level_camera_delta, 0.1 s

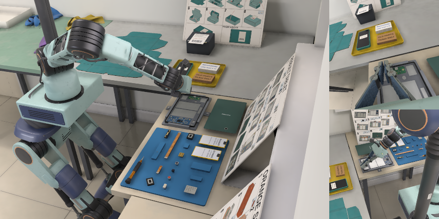R 29 822 1322, 24 65 72, 94 2 -33, 5. Base. Camera 1642, -4 57 82, 100 8 0

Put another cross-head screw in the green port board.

R500492501497505501506
